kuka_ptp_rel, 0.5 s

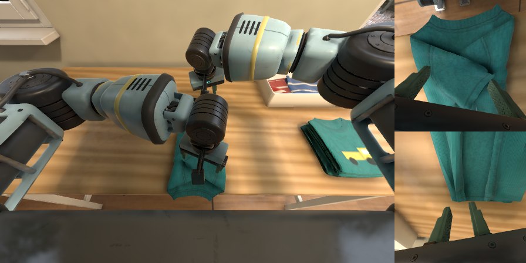R joints 130 8 -104 73 79 -81 58, 643 -49 890, 35 -17 -92, -11 97 -22, 31. L joints 118 11 -92 115 85 -92 80, 365 -13 847, 2 3 -100, 40 92 4, 102. Torso joints 349. Base. Head 0 55. Camera 206 0 1239, 57 0 -82, 0 -100 0

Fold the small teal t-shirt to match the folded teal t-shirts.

R: PTP_REL {A1 -1.12, A2 6.82, A3 3.13, A4 1.32, A5 5.05, A6 3.22, A7 -23.40}
R: GRIP(32.6)
L: PTP_REL {A1 1.07, A2 9.69, A3 4.47, A4 -1.33, A5 2.79, A6 1.78, A7 -24.99}
L: GRIP(81.5)
